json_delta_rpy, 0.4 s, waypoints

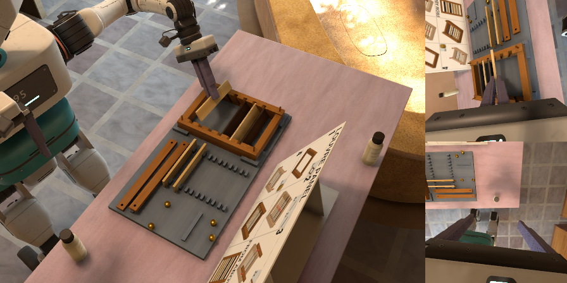R 349 -129 332, 0 0 -100, 0 -100 0, 128. L 373 431 102, 58 -19 -79, -81 -14 -57, 6. Base. Camera 957 -227 1023, -41 45 -79, 77 64 -3

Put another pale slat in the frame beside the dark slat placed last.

{"right": {"position": {"x": 0.2, "y": -0.2, "z": 0.0}, "rotation": {"roll": -0.1, "pitch": 0.0, "yaw": 0.0}}, "left": {"position": {"x": 4.2, "y": 3.3, "z": -12.3}, "rotation": {"roll": 0.2, "pitch": -0.3, "yaw": 0.0}, "grip": 0.00}, "base": {"forward": -0.1, "left": 0.0, "turn_left": 0.0}}
